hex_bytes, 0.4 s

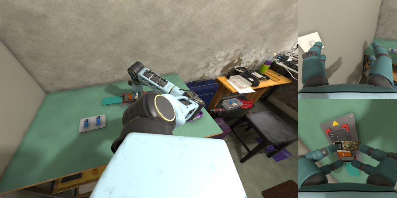R -72 523 572, -4 96 26, -12 26 -96, 41, tips 19 -28 112, 19 29 113, -19 16 107, -19 -17 106. L -358 175 -421, -79 7 60, 61 12 78, 112, tips 19 66 131, 19 -66 131, -19 -66 131, -19 66 131. Base. Head -85 45. Camera 614, 0 71 71, 100 0 0

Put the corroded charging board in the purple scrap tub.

CA485272A900888AA4C5180080080080080F8118008198078007EE8057FE7FC7FE800800800000800800800800800800800800800800800800800800800800800
